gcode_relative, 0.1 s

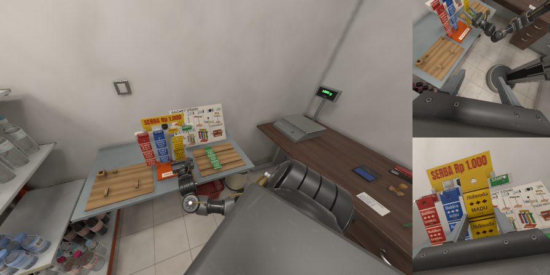R 592 -384 209, 84 -48 26, -50 -87 -1, 56. L 533 142 449, -12 -61 -78, -98 19 0, 70. Base. Head -49 38. Camera 108 -64 734, 52 -59 -61, -75 -66 0

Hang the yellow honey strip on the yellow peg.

T1 G91 G1 X5.4 Y-0.3 Z0.3 A-0.5 B-0.5 C-0.2 S52.0
